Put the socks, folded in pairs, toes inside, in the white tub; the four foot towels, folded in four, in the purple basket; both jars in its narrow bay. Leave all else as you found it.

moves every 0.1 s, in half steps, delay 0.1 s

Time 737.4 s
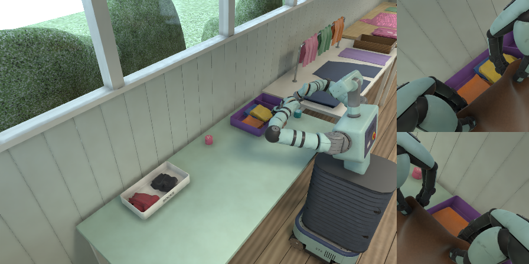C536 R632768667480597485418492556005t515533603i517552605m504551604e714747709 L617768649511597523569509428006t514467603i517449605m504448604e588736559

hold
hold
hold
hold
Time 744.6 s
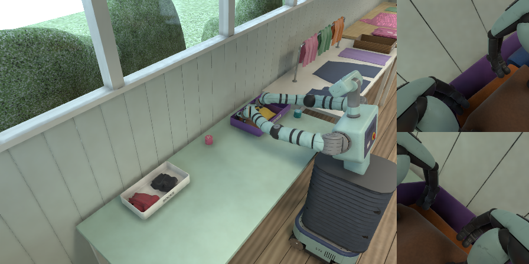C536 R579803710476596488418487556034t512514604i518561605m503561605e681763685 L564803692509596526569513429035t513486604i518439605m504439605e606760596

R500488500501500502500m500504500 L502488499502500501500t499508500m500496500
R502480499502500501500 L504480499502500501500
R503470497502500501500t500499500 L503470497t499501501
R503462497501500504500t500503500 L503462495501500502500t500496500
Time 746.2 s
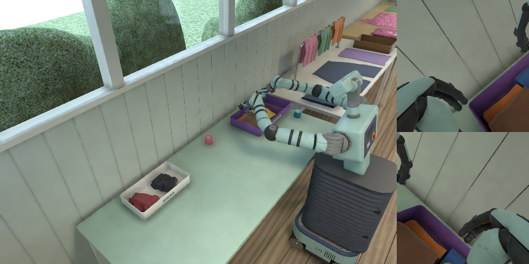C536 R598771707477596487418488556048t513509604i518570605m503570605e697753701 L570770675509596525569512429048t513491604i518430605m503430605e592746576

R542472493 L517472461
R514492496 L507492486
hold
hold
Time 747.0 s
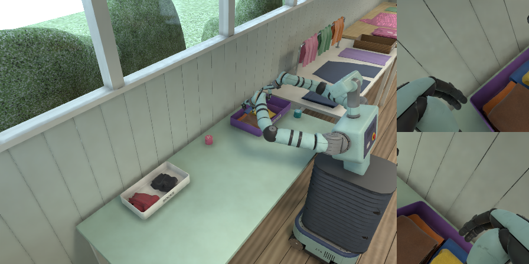C536 R607766707479597485419491558052t512507604i518572605m503572605e705750704 L574766670511597523568509427053t513493604i518429605m503428605e589743569

B489538447
B487543439
B486545436
B487543439
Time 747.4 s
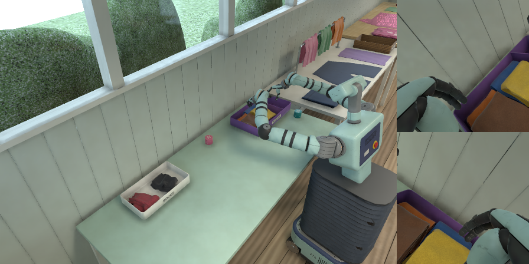C536 R624765707477597489430491571052t512507604i518572605m503572605e718750690 L584765676515597520554509417053t513493604i518429605m503428605e583743574

B489536448
B492528460
B495517476
hold
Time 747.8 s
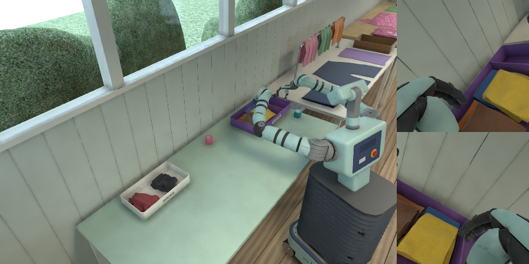C536 R637765706476597493441491580052t512507604i518572605m503572605e729751673 L594765680518597518542509410053t513493604i518429605m503428605e577743581

hold
hold
hold
hold
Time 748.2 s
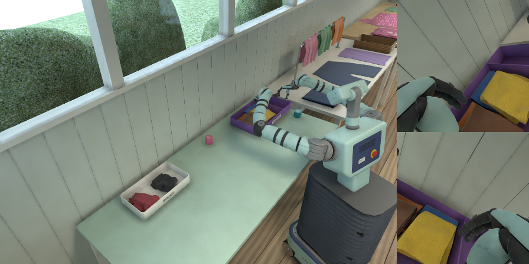C536 R638766706475597493442491581052t512507604i518572605m503572605e730750671 L595766681518597518541509409053t513493604i518429605m503428605e577743582

L471500483501494502500t500502500i500498500m500498500
L442502470500490506500
L433502466500488506500t500503500i500497500m500497500
L431502466500488506500t500502500
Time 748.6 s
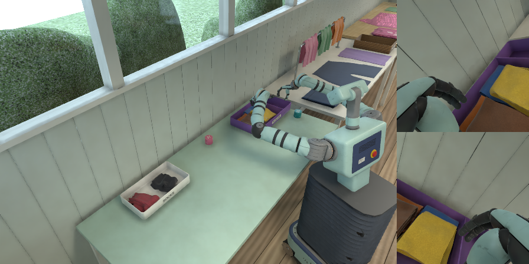C536 R638766706476597493442491581052t512507604i518572605m503572605e730750671 L588766678515597519545510411055t513495604i518427605m503427605e574743578

L431504466500488506500t500503500i500497500m500497500
L433504466500488506500t500502500m500498500
L434506468500490508500t500503500i500497500m500497500
L432506468500490508500t500502500
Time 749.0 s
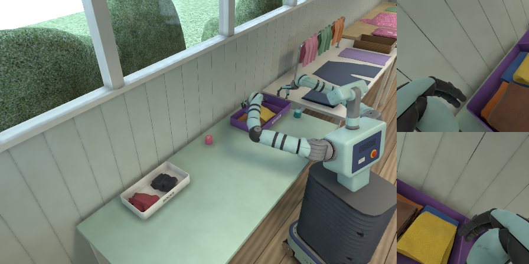C536 R638766706476597493442491581052t512507604i518572605m503572605e730750672 L570767670508598520553513416061t512498604i518424605m503424605e570743570

L432506468500488506500t500503500i500497500m500497500
L432508470498488507500
L432508470498490507500t500503500i499497500m500497500
L432508470500490506500m500498500
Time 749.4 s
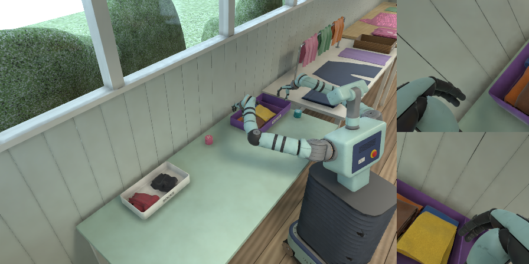C536 R638766706476597493442491581052t512507604i518572605m503572605e730750672 L554768663501598519559515421067t512500604i518421605m503421605e567743563

L430510471500490506500t500503500i500497500m500498500
L428514469498490507500m500498500
L425518466498490509500t500502500i500498500m500497500
L421520467498490509500t500502500e496502486
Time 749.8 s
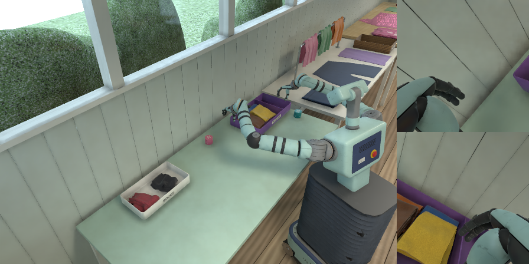C536 R638766706476597493442491581052t512507604i518572605m503572605e730750672 L540771657496598518563516424073t512503604i518418605m503418605e565744559

L421526467498490509500t500502500i500498500m500498500
L424528468498490509500m500498500
L429530473498490507500t500502500i500498500m500498500
L436532475500490506500m500498500
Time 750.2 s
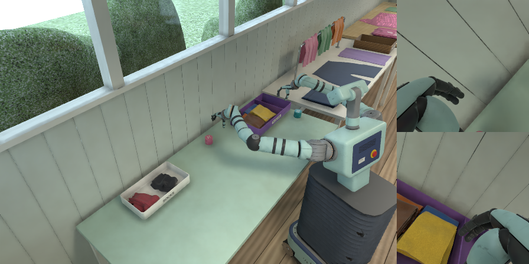C536 R638766706476597493442491581052t512507604i518572605m503572605e730750671 L522776650489598516568519429078t512506604i518415605m503416605e564746556

L445534481499492504500
L455534487499492502500
L466536490501492502500
L475540492501492502500
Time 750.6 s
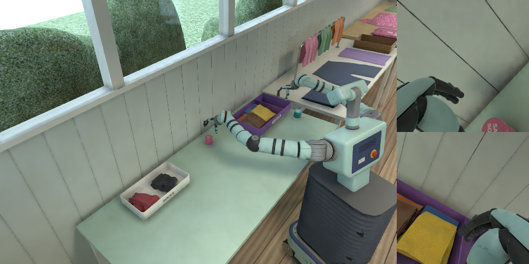C536 R638766706476597493442491581052t512507604i518572605m503572605e730750671 L508784646486598514572520433081t512507604i518414605m503414605e565750558

L480542495501492502500
L487542499501494502500
L494526500
hold
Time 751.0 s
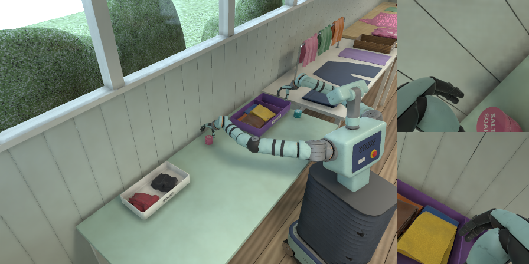C536 R638766706476597493442491581052t512507604i518572605m503572605e730750671 L503794645484598513575521437081t512507604i518414605m503414605e566754561

hold
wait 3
L504498499
hold
hold
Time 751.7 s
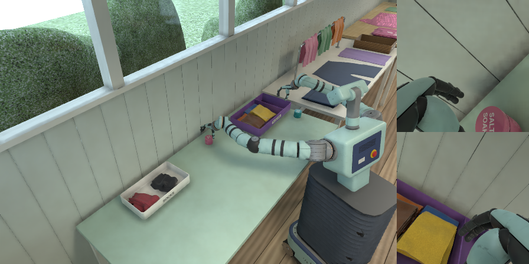C536 R638766706476597493442491581052t512507604i518572605m503572605e730750671 L503794645484598514575521438081t512507604i518414605m503414605e566754562

L503510503
L504518509
L504522509
L506522509
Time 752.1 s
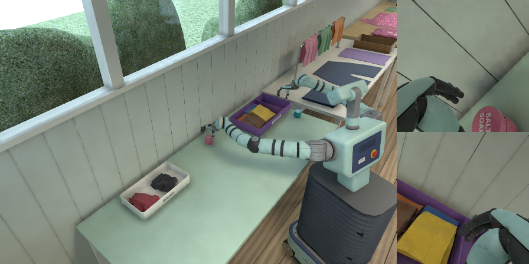C536 R638766706476597493442491581052t512507604i518572605m503572605e730750671 L503796646484598514575521438081t512507604i518414605m503414605e567755563

L503524503
L502528501
L502530499
L501528498
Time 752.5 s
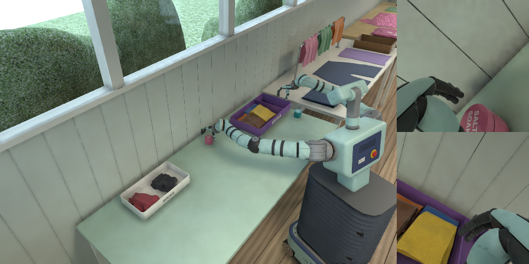C536 R638766706476597493442491581052t512507604i518572605m503572605e730750671 L504802648484598514575521438081t512507604i518414605m503414605e568758565

L502528499
L502526499
L501516498
hold
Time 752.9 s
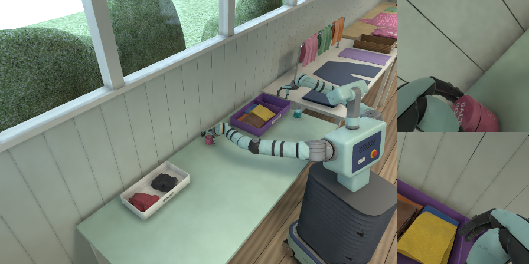C536 R638766706476597493442491581052t512507604i518572605m503572605e730750671 L504808648484598514575521438081t512507604i518414605m503414605e569761567

hold
hold
Lt500497501i500503501m500501500
Lt501488503i500508502m500504501
Lt500497501i500502501m500501500
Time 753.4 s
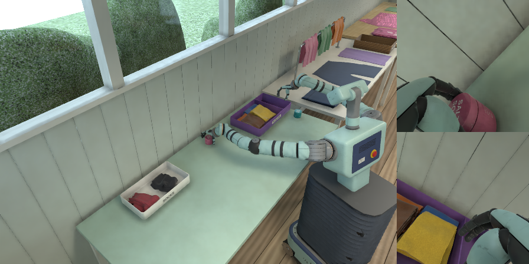C536 R638766706476597493442491581052t512507604i518572605m503572605e730750671 L503809648484598514575521438078t512506605i518416606m503414605e570762567

Lt500489502i500507501m500504500
Lt500481501i500512501m500507500
Lt501475500i499516501m500509500
Lt501482499m500506500
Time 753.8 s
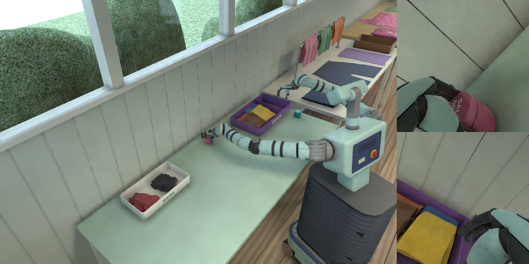C536 R638766706476597493442491581052t512507604i518572605m503572605e730750671 L503809648484598514575521438058t512493607i518425607m503421605e570762567

Lt501488499i500508500
Lt502483498i500511499m500503500
Lt502481498
Lt502479496i499512498m500505499
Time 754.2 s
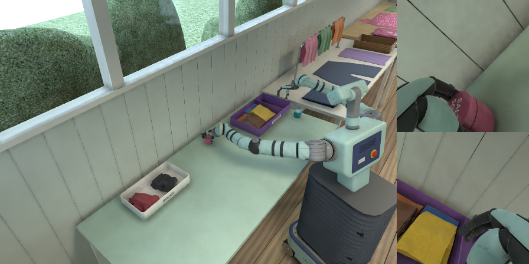C536 R638766706476597493442491581052t512507604i518572605m503572605e730750671 L503809648484598513575521438051t512491606i518429607m503426605e570762567

Lt502479495i499513498m500505499
Lt502479495i499515498
Lt502476494i500518498m500507499
Lt502474493i500520497m500510499
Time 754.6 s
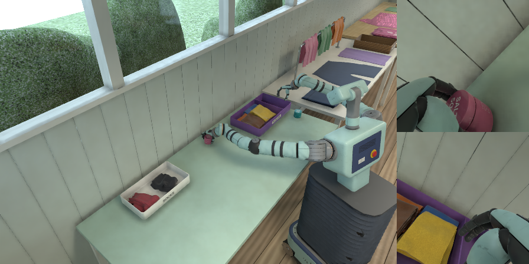C536 R638766706476597493442491581052t512507604i518572605m503572605e730750671 L503809648484598514575521438049t513490605i517429605m503429605e570762567

Lt502478495i500517498m500507499
Lt502474494i499519497m501508499
Lt502475495i499518498m501506499
Lt502473494m501507499
Li499519497
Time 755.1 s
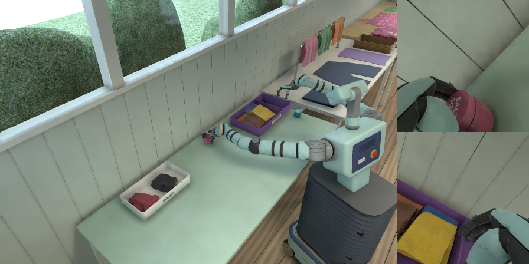C536 R638766706476597493442491581052t512507604i518572605m503572605e730750671 L503809648484598514575521438048t512490605i518430605m503430605e570762567

hold
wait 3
L504488499
L504478499
L503474497
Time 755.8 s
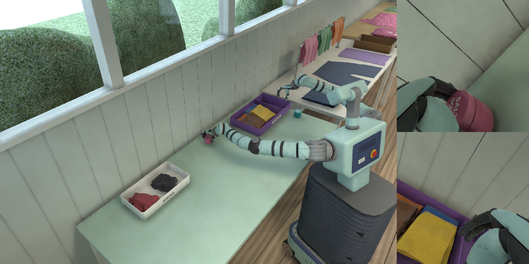C536 R638766706476597493442491581052t512507604i518572605m503572605e730750671 L504808648484598513575521438048t512490605i518430605m503430605e569761567

L505472497
L505470497
L507470496e494480493
L511468495
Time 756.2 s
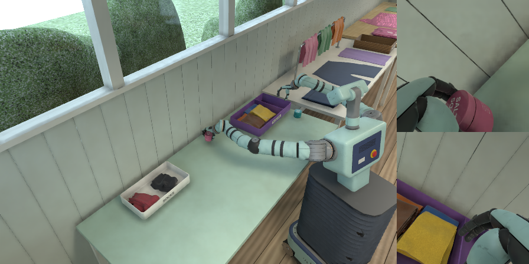C536 R638766706476597493442491581052t512507604i518572605m503572605e730750671 L504802648484598514575521438048t512490605i518430605m503430605e568759565

L517464495500502500500
L525464493500506500500
L534462495500508500500
L544460495499510498500
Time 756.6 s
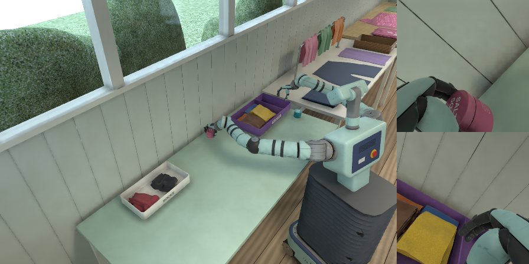C536 R638766706476597493442491581052t512507604i518572605m503572605e730750671 L508794647484598514573521436048t512490605i518430605m503430605e566754560

L550458493499512498500
L556456492500512500500t503472494
L556458492500512500500
L536474495499508498500
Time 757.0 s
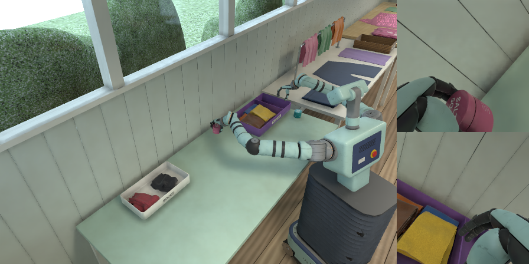C536 R638766706476597493442491581052t512507604i518572605m503572605e730750671 L519785646485598515568522430048t512490605i518430605m503430605e564750552

hold
hold
L502498499
L507494502
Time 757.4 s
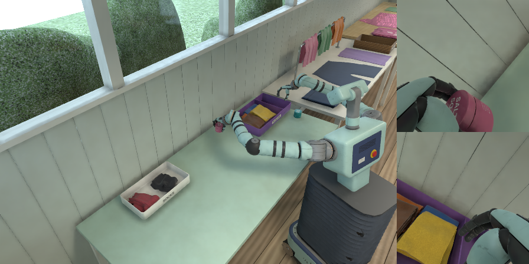C536 R638766706476597493442492581052t512507604i518572605m503572605e730750671 L522783646486598515566521428048t513490605i518430605m503430605e563748550

L530486519500504500500
L554478540500510500500
L562474548500510500500
L563474550500508500500
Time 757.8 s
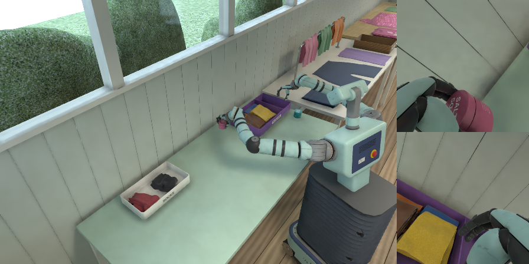C536 R638766706476597493442491581052t512507604i518572605m503572605e730750671 L530780652487598516563520425048t513490605i518430605m503430605e564748553

L563476550500510500500
L563480550502510499500e513490542
L561484550502508499500
L561486550500508500500
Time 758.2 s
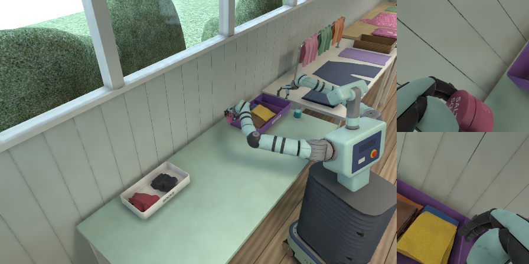C536 R638766706476597493442491581052t512507604i518572605m503572605e730750671 L543775663488598517558521421048t513490605i518430605m503430605e566746562

L561490550501508502500t503472494m500508498
L559494551501508502500
L559494551500508500500
L557494551502506499500
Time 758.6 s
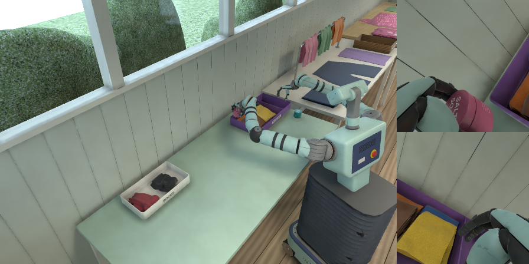C536 R638766706476597493442491581052t512507604i518572605m503572605e730750672 L556774675489598517553521417047t513490605i518430605m503431604e571746573

L557496551502506499500
L557498551500506500500
L557496553501506502500
L554496550502506501500
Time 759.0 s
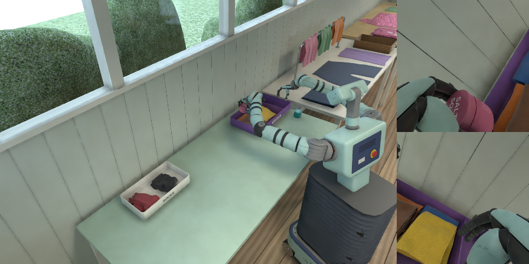C536 R638766706476597493442491581052t512507604i518572605m503572605e730750672 L567773686490598518549520415047t513490605i518430605m503431604e579746585

L532498529502504499500
L510500506
L501498498
hold
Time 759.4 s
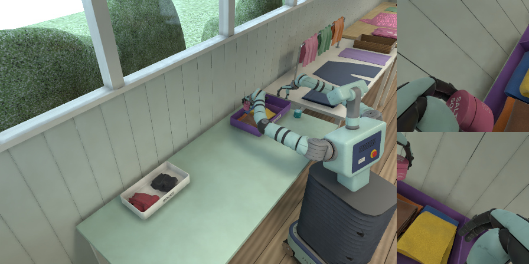C536 R638766706476597493442491581052t512507604i518572605m503572605e730750672 L575773693491598518547521414047t513490605i518430605m503431604e585746591

hold
B502494500
B506484499
B510474500
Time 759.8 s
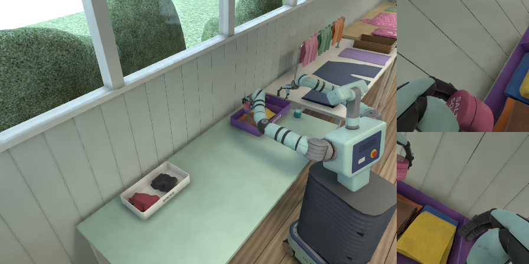C536 R638765707476597493442491581052t512507604i518572605m503572605e731750672 L575773694491598519547521414047t513490605i518430605m503431604e585746592

B513465500
Lt501472494i499518498 B516456499
B519449499
B521445500
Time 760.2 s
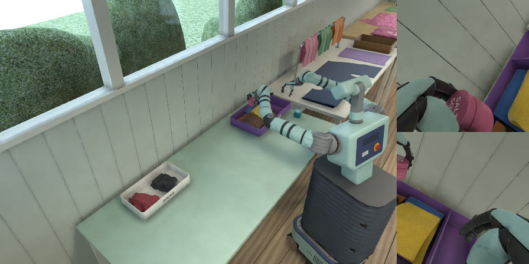C536 R649766719476597493442491581052t512507604i518572605m503572605e741751685 L586773707491598519547521414047t513490605i518430605m503431604e596746605

B521441500
B522440500
B522442499
B520445499
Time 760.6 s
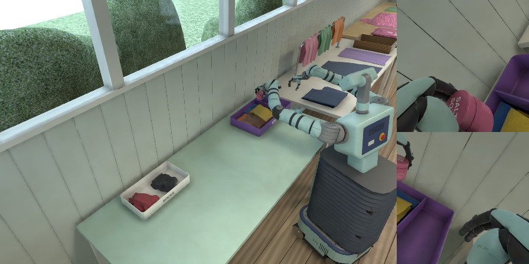C536 R669766744475597493442491581052t512507604i518572605m503572605e759751706 L606773731491598519546521414047t513490605i517430605m503431604e613746626

B518449500
B516456500
B513465499
B509475499
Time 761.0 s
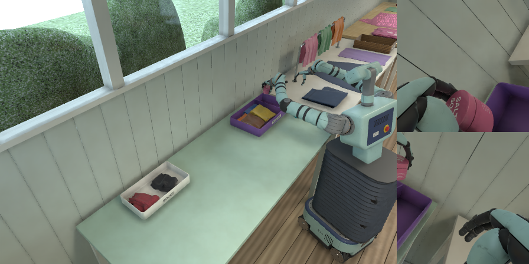C536 R683766760475597493442491581052t512507604i518572605m503572605e774750725 L620773747490598518546521414047t513490605i517430605m503431604e629746645

B505486500
hold
hold
hold
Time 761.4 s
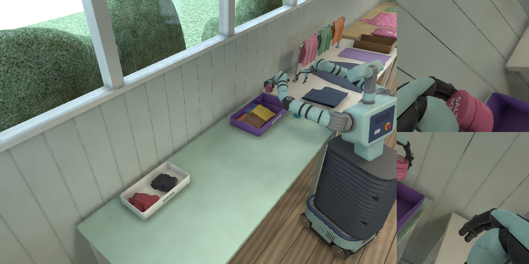C536 R688766765475597493442491581052t512507604i518572605m503572605e779750730 L624773753491598519546521414047t513490605i517430605m503431604e634746651

hold
hold
hold
hold
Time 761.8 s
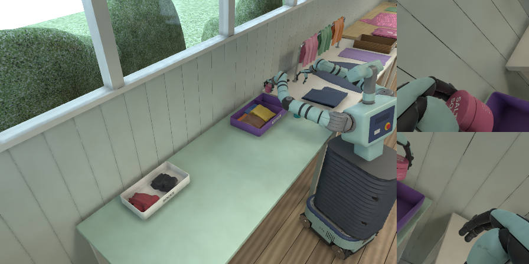C536 R687766765476597493442491581052t512507604i518572605m503572605e779750730 L624773753491598519546521414047t513490605i517430605m503431604e634746651

hold
hold
R503506470503500497500t500499500i500501500 L502508508500498500500
R505514441506500492500t500498500i500502500m500502500 L503516518500496500500
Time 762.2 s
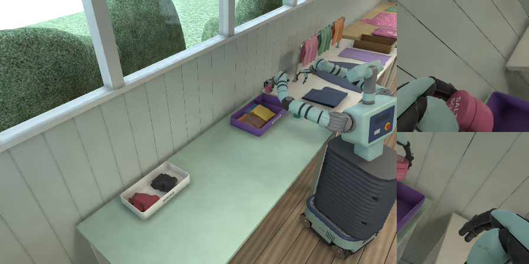C536 R687766765476597493442491581052t512507604i518572605m503572605e779750730 L624773753491598519546521414047t513490605i517430605m503431604e634746651

R506516434506502490500t500495500i500505500m500505500 L503520520500496500500
R504518435506502490500t500498500i500502500m500502500 L505524517501496502500
R502520435506500492500t500495500i500505500m500505500 L503528512501496502500t500472494m501508498
R500520436504500493500t500498500i500501500m500502500 L500532508
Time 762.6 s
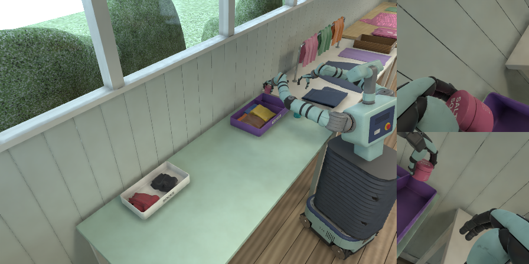C536 R688770750482598499442491581058t512504604i518575605m503575605e781751730 L625779758490598518549520415047t513490605i517430605m503431604e639748655

R498522436504500491500t500494500i500506500m500506500 L501536502
R496524437504500491500t500498500i500501500m500501500 L500542500502500499500
R496526437502500491500t500493500i500506500m500506500 L500550500
R495528441502500491500t500498500i500502500m500502500 L502550499t503472494
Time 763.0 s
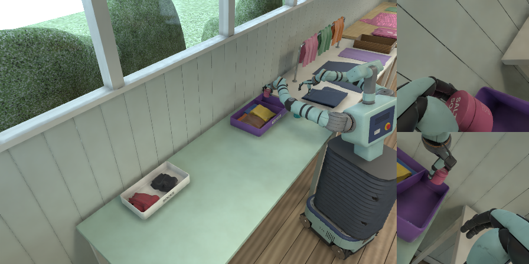C536 R688775737488599502442491581067t512499604i518579605m503579605e779750730 L624788759490598518550521416047t511490605i518430605m503430604e641752657

R495526448502500493500t500495500i500505500m500505500 L501548498
R493522456503500495500i500503500 L499544498
R491518465501500496500 L501538498
R491516473501500496500 L501530498
